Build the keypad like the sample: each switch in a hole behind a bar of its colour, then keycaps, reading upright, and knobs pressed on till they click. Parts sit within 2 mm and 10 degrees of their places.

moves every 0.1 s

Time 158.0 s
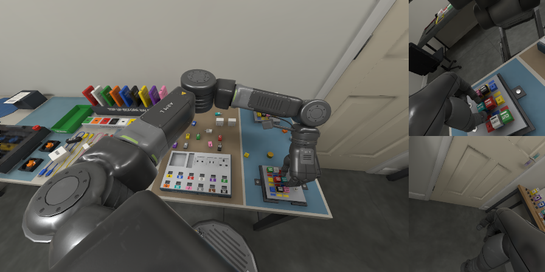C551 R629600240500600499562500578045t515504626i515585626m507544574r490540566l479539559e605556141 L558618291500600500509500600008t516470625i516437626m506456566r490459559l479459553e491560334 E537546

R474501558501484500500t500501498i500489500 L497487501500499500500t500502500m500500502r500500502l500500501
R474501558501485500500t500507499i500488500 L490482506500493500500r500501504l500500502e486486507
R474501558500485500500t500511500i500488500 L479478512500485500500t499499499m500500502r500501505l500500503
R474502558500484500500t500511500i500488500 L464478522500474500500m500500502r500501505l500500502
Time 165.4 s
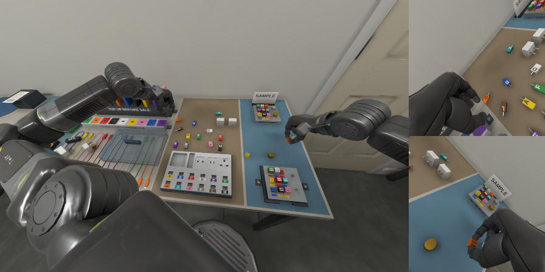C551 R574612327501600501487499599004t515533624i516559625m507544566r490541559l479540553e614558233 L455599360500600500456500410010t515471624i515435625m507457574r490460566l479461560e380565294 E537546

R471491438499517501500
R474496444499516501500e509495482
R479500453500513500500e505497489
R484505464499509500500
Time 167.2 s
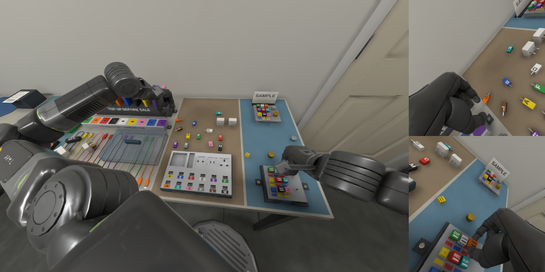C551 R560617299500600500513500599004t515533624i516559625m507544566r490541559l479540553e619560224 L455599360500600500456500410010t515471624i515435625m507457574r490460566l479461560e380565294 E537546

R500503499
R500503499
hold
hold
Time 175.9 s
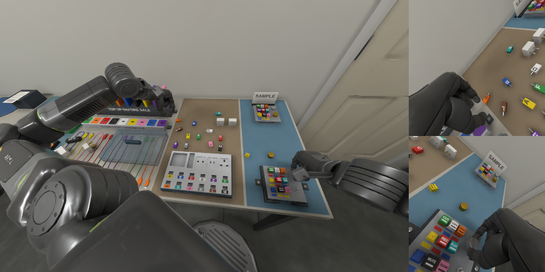C551 R569619296500600500513500599008t515530625i515562626m507544566r490542559l479540554e622561215 L455599360500600500456500410010t515471624i515435625m507457574r490460566l479461560e380565294 E537546

Rt500499500
Rt500498500i500502500
R501499500t500498500i500502500
R501497500t500497500i499503500
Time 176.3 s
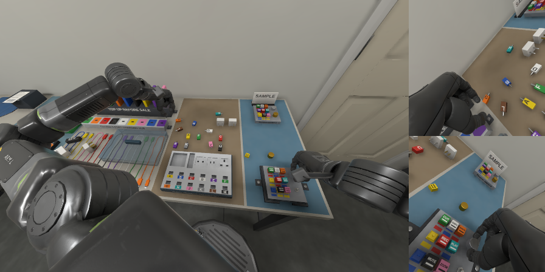C551 R569619295500600500513500599011t515528625i515564626m507544566r490542559l479540554e622561215 L455599360500600500456500410010t515471624i515435625m507457574r490460566l479461560e380565294 E537546

R500491499t500495500i499506500m500500502r500500502l500500502
R499487501t500496500i500504499m500498504l500500503
R494484514500497500500t500499500m500498504
R487486529500494500500m500499504r500500502l500500503
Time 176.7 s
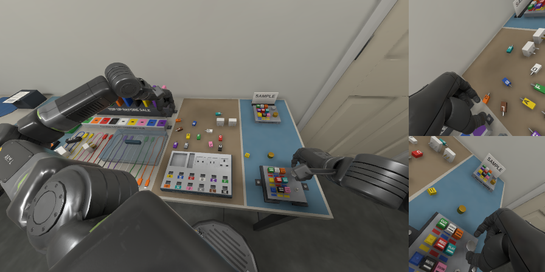C551 R568615298500600500512500599017t515524625i515569626m507542569r490542561l478540556e621559217 L455599360500600500456500410010t515471624i515435625m507457574r490460566l479461560e380565294 E537546

R480497543500491500500e484497541
R478510548500491500500m500500502r500500502e480504544
R481518541501492500500i500499500m500501502r500500502l500500501e481509537
R487520528501494500500
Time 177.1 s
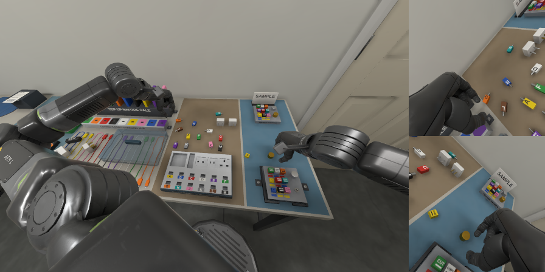C551 R560617315500600499500501600016t515525625i515569625m507542572r490542563l478540558e614560232 L455599360500600500456500410010t515471624i515435625m507457574r490460566l479461560e380565294 E537546

R494518514r500500502l500499501
R498515504m499501501r500499501
R500511499r500499501
R501509499r500499501l501500501
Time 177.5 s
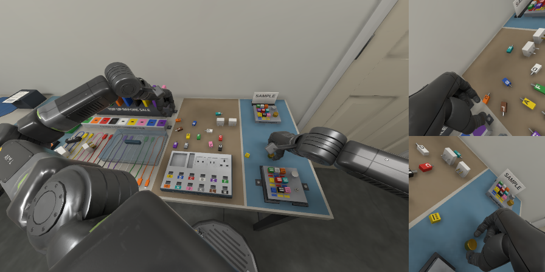C551 R558623318500600500497500600016t515525625i515569625m506543573r490541565l478539559e612564236 L455599360500600500456500410010t515471624i515435625m507457574r490460566l479461560e380565294 E537546

hold
Rm500500501
R500499499
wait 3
Rt501504500i500497500
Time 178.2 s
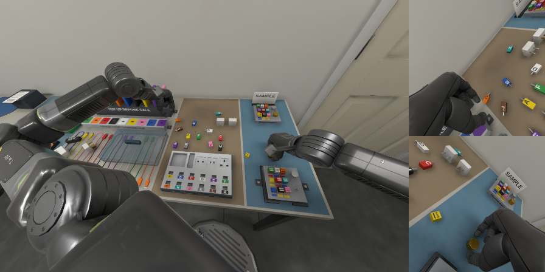C551 R558625319500600500497500600016t515525625i515569625m506543574r490540566l479539560e612565236 L455599360500600500456500410010t515471624i515435625m507457574r490460566l479461560e380565294 E537546

Rt500506500i500495500
Rt500506500i500495500
Rt500506500i500495500
Rt500506500i500495500
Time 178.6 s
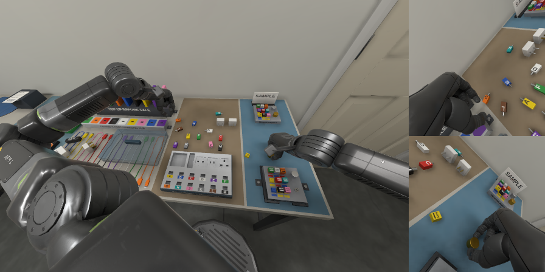C551 R558625319500600500497500600009t515530625i515565626m506543574r490540566l479539560e612565236 L455599360500600500456500410010t515471624i515435625m507457574r490460566l479461560e380565294 E537546

Rt500504499i500496499m500500499l500500499
Rt501506498i501493498m500500497r500500497l500500497
hold
Rt500509498i501491498m500500497
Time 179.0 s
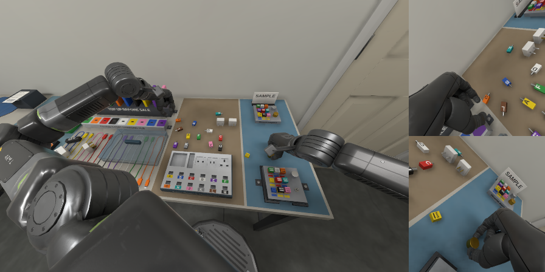C551 R558625319500600500497500600008t515531625i515563626m506543572r491540563l479539557e612565236 L455599360500600500456500410010t515471624i515435625m507457574r490460566l479461560e380565294 E537546

Rt500509498m500500497r500500497l500500498
hold
Rm500500497r500500497l500501498
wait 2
R501498499m500501498r499501499l500500499
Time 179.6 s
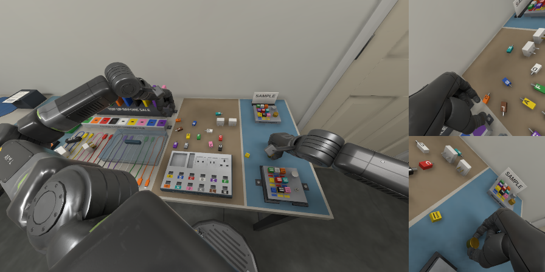C551 R558625319500600500497500600008t515531625i515563626m506544568r491540560l479540555e612565236 L455599360500600500456500410010t515471624i515435625m507457574r490460566l479461560e380565294 E537546

R500497499
R500494499
R500489498
R503481491500501500500
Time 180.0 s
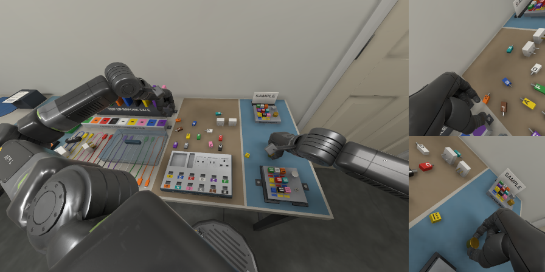C551 R558624318500600500497500600008t515531625i515563626m506545566r490541559l478540554e612564236 L455599360500600500456500410010t515471624i515435625m507457574r490460566l479461560e380565294 E537546

R506472478500502500500
R511470460500505500500e517481471
R515475443500507500500e521484457
R517486436500508500500e521491450
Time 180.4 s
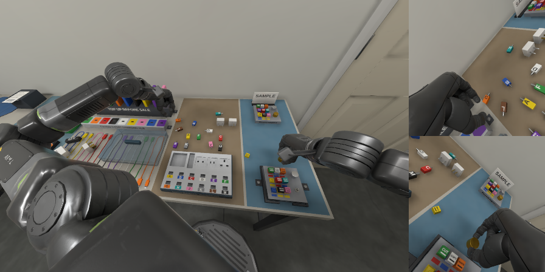C551 R562613305500600500503500600008t515531625i515563626m506545566r490541559l478540554e618558225 L455599360500600500456500410010t515471624i515435625m507457574r490460566l479461560e380565294 E537546

R515495439500507500500e517498451
R512504453499506501500e511502461
R508508467499504501500
R505511480499502500500
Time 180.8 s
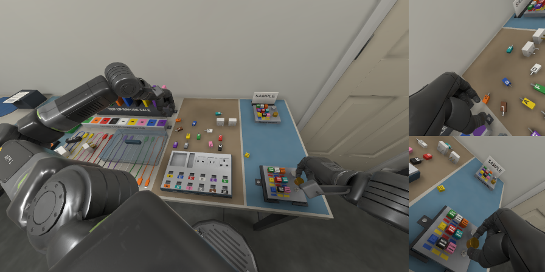C551 R566613286500600501512499599008t515531625i515563626m506545566r490541559l478540554e623558208 L455599360500600500456500410010t515471624i515435625m507457574r490460566l479461560e380565294 E537546

R502511491
R502508497
hold
hold
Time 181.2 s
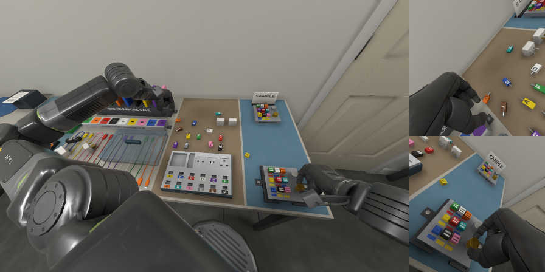C551 R567616283500600500512500599008t515531625i515563626m506545566r490541559l478540554e624560206 L455599360500600500456500410010t515471624i515435625m507457574r490460566l479461560e380565294 E537546

hold
R500500500
R501501500
R501503500
R501503500
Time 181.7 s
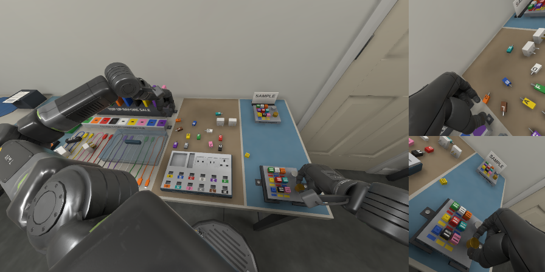C551 R567617283500600500512500599008t515531625i515563626m506545566r490541559l478540554e624560206 L455599360500600500456500410010t515471624i515435625m507457574r490460566l479461560e380565294 E537546

R500504500
R500503499
R501503499
R501502499
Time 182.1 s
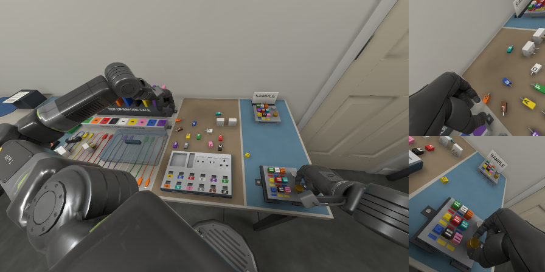C551 R567618283500600500512500599008t515531625i515563626m506545566r490541559l478540554e624561206 L455599360500600500456500410010t515471624i515435625m507457574r490460566l479461560e380565294 E537546

hold
hold
hold
R501500500t500504499i500496499
R501501500t501500500i500499500
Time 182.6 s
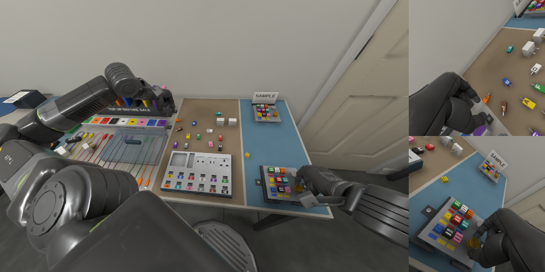C551 R567619283500600500512500599008t515531625i515563626m506545566r490541559l478540554e624561206 L455599360500600500456500410010t515471624i515435625m507457574r490460566l479461560e380565294 E537546

Rt500499500i500501500
Rt500498500i500502500
R501499499t500498500i500503500
R501497499t500497500i500503500
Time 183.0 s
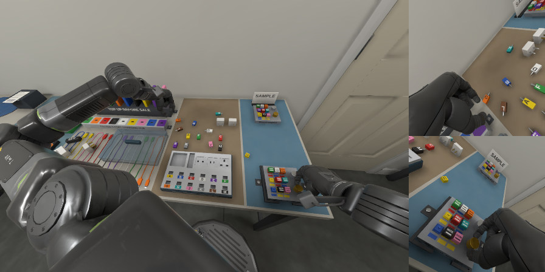C551 R567619283500600500512500599012t515528625i515566626m506545566r490541559l478540554e624562206 L455599360500600500456500410010t515471624i515435625m507457574r490460566l479461560e380565294 E537546

R501494499t500495500i500504500m500500502r500500502l500500502
R501490499t500497499r500501503
R500485499i500502499m500500502r500500504
R500480499i500500499m500500502r500501503l500500502
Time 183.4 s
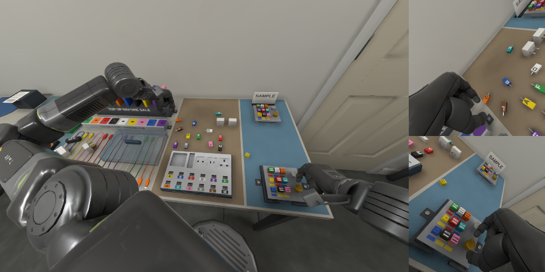C551 R567615283500600500512500599017t515525624i515569626m506545568r490541563l478540556e624560206 L455599360500600500456500410010t515471624i515435625m507457574r490460566l479461560e380565294 E537546

R501477500m500500502r500500502
R501477500m500500502r500500502
R501485499m500500502l501500501e500488499
Rm500500502l501500501
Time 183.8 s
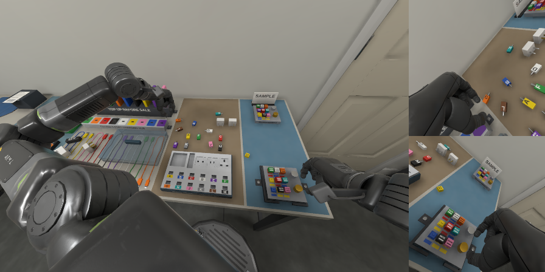C551 R567608283500600500512500599017t515525624i515569625m506544571r490541565l478540558e624555206 L455599360500600500456500410010t515471624i515435625m507457574r490460566l479461560e380565294 E537546

R501499499m500500502r500499501
Rm500500502l500499501
Rm500500502r500499501
B499502500
Rl501500501 B496507500
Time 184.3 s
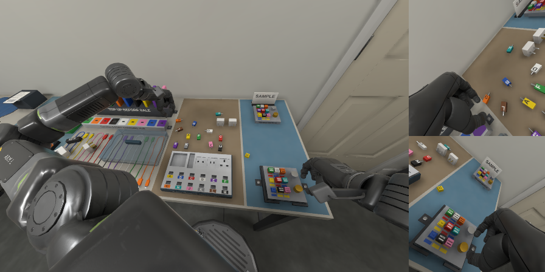C551 R567608283500600500512500599017t515525624i515569625m506544573r490540566l478539559e624555206 L455599360500600500456500410010t515471624i515435625m507457574r490460566l479461560e380565294 E537546

Rm500499501 B491515501
B486524502
B482532502
B478540502
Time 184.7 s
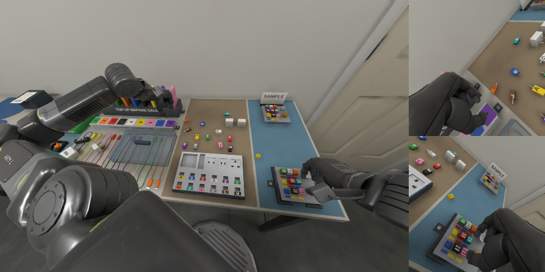C551 R567608283500600500512500599016t515525624i515569625m506543574r490540566l479539560e625555206 L455599360500600500456500410010t515471624i515435625m507457574r490460566l479461560e382565294 E537546

B475545502
R499499500500501500500 B472551503
B470554503
B468558503
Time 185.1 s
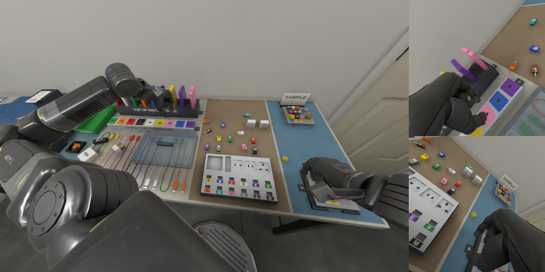C551 R567608283500600500513500599016t515525624i515569625m506543574r490540566l479539560e623555206 L455599360500600500456500410010t515471624i515435625m507457574r490460566l479461560e380565294 E537546

B466560503
B465562504
B466561504
B466561503
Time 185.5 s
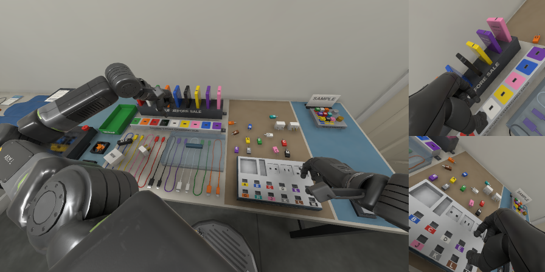C551 R567608283500600500513500599016t515525624i515569625m506543574r490540566l479539560e628555206 L455599360500600500456500410010t515471624i515435625m507457574r490460566l479461560e384565294 E537546

B468557503
B470554503
R502500499 B473549503
B475544502
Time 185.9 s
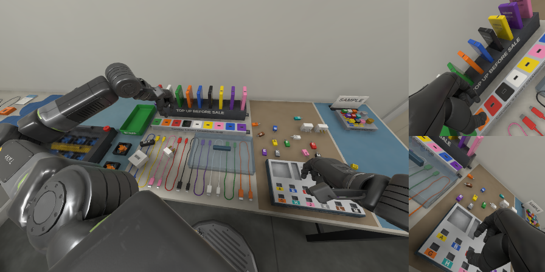C551 R567608283500600500513500599016t515525624i515569625m506543574r490540566l479539560e624555206 L455599360500600500456500410010t515471624i515435625m507457574r490460566l479461560e380565294 E537546

B479536502
B483531502
B488523501
B492515501
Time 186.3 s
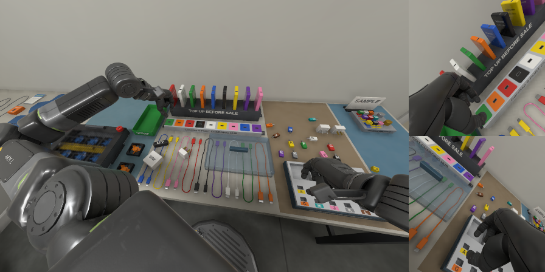C551 R568608283500600500513500599016t515525624i515569625m506543574r490540566l479539560e626555205 L456599360500600500456500410010t515471624i515435625m507457574r490460566l479461560e382565294 E537546

hold
hold
hold
hold
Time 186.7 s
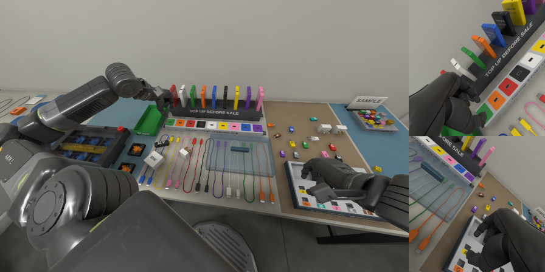C551 R567608283500600500513500599016t515525624i515569625m506543574r490540566l479539560e623555206 L455599360500600500456500410010t515471624i515435625m507457574r490460566l479461560e380565295 E537546

hold
hold
hold
hold
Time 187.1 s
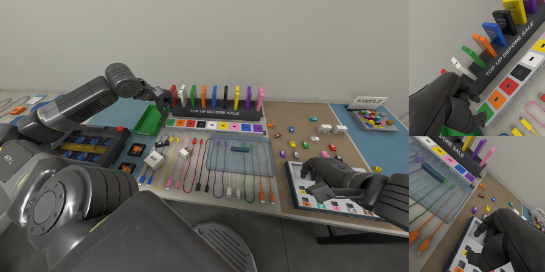C551 R567608283500600500513500599016t515525624i515569625m506543574r490540566l479539560e624555206 L455599360500600500456500410010t515471624i515435625m507457574r490460566l479461560e380565294 E537546

hold
L501494500
L500488502
L498477507500501500500
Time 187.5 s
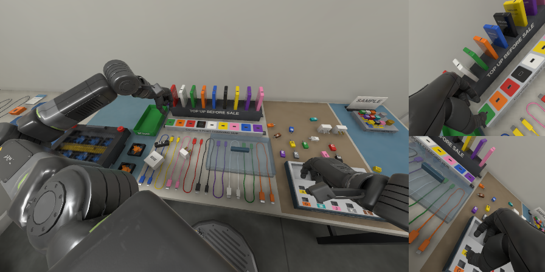C551 R567608283500600500513500599016t515525624i515569625m506543574r490540566l479539560e624555206 L455596361500600500456500410010t515471624i515435625m507457574r490460566l479461560e380565295 E537546

L495470515500503500500
L490465530500506500500
L485467545500508500500
L482476556500510500500
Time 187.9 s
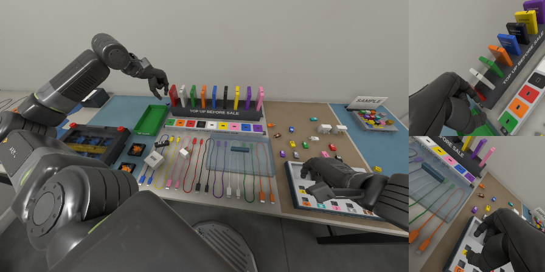C551 R567608283500600500513500599016t515525624i515569625m506543574r490540566l479539560e624555206 L450584374501600500448500414010t515471624i515435625m507457574r490460566l479461560e383562301 E537546

L481488561500511500500
L480502561501511500500
L480513559501511501500
L481528554501510501500
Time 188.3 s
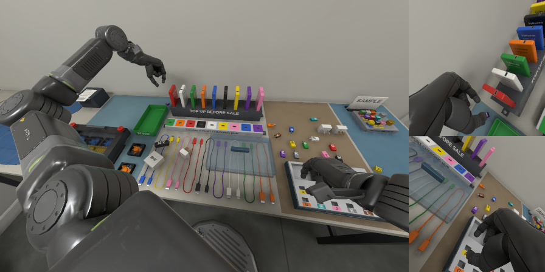C551 R567608283500600500513500599016t515525624i515569625m506543574r490540566l479539560e624555206 L443584396501600499437500422010t515471624i515435625m507457574r490460566l479461560e391556313 E537546

L483539548501508501500
L486551537501506500500
L490554526501504500500
R500499499 L494549514501502501500e512503512
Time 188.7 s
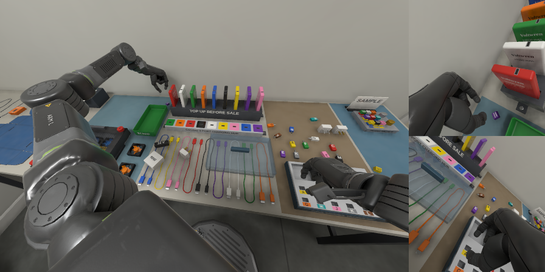C551 R567608283500600500513500599016t515525624i515569625m506543574r490540566l479539560e624555206 L438605412501600499429500429010t515471624i515435625m507457574r490460566l479461560e400554322 E537546

L497539506501501501500e508502507
L498526501
L499517499
L500509499
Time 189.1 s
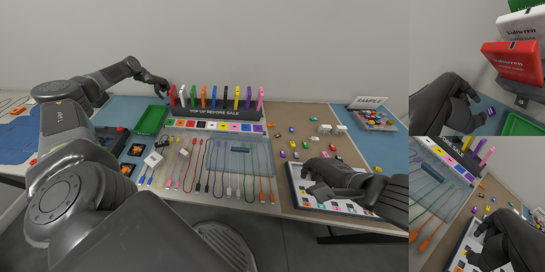C551 R567608283500600500513500599016t515525624i515569625m506543574r490540566l479539560e624555206 L437616414500600500429500430010t515471624i515435625m507457574r490460566l479461560e403555324 E537546

hold
hold
L500498498
hold
L500497498
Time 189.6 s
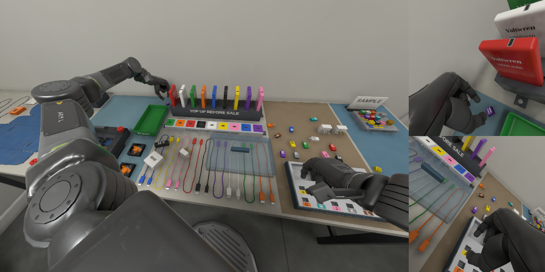C551 R567608283500600500513500599016t515525624i515569625m506543574r490540566l479539560e624555206 L437616414500600500429500430010t515471624i515435625m507457574r490460566l479461560e403556324 E537546

L500495499
L501501499
L501514499
L501523498
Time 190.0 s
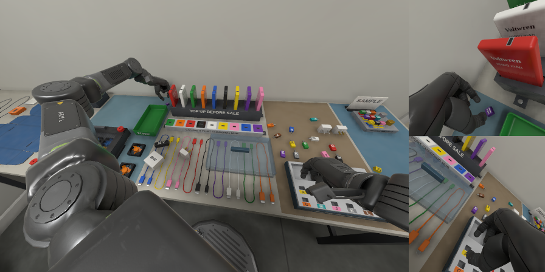C551 R567608283500600500513500599016t515525624i515569625m506543574r490540566l479539560e624555206 L437618414500600500429500430010t515471624i515435625m507457574r490460566l479461560e403556324 E537546

L500521498
L501514499
L501509499
L501505499
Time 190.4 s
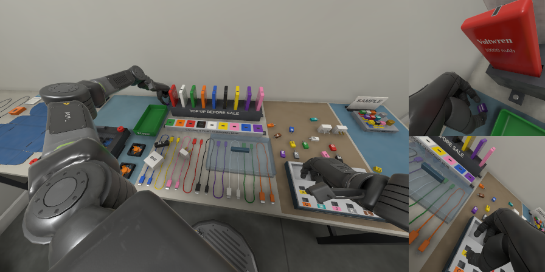C551 R567608283500600500513500599016t515525624i515569625m506543574r490540566l479539560e624555206 L437625414500600500429500430010t515471624i515435625m507457574r490460566l479461560e404558325 E537546

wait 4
Lt500498500i500501500
Lt500496500i500503500
hold
Lt500496500i500504500
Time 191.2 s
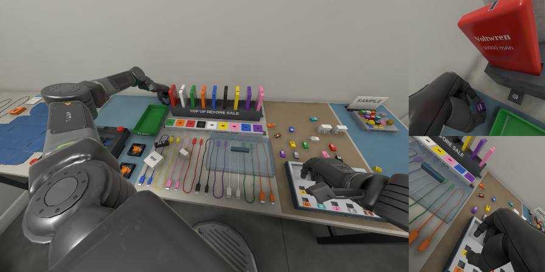C551 R567608283500600500513500599016t515525624i515569625m506543574r490540566l479539560e624555206 L437626414500600500429500430006t515468624i515437625m507457574r490460566l479461560e404558325 E537546

Lt500497500i500504500
Lt500501500i500500501
Lt500497499i500503499m500500499r500500499l500500499
Lt501495498i501504498m500500497r500500497l500500497
Lt501493499i501506498
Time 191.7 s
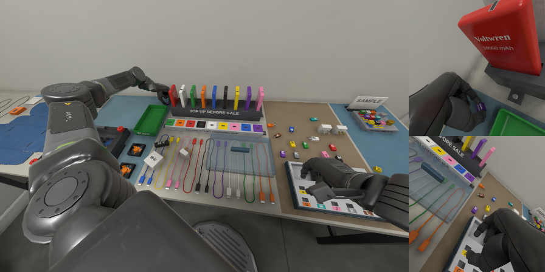C551 R567608283500600500513500599016t515525624i515569625m506543574r490540566l479539560e624555206 L437626414500600500429500430004t515467624i515439625m507456573r490460565l479461559e404558325 E537546

Lm500500497r500500497
Lm500500497r500500497l501499498
Lm500500497l501499498
Lt500495498m500500497r500499497l500499498
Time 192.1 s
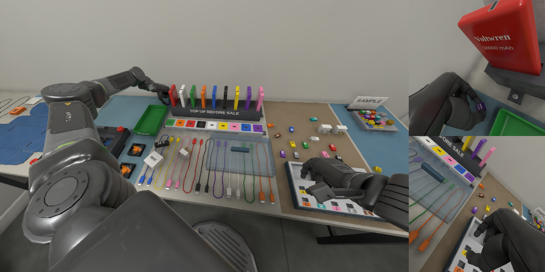C551 R567608283500600500513500599016t515525624i515569625m506543574r490540566l479539560e624555206 L437626414500600500429500430003t515466624i516439625m507456570r490460562l479460556e404558325 E537546

hold
R503499499t500504500i499496500
R507499500500501500500
R516498502500503500500t500501500i500499500 L500497498
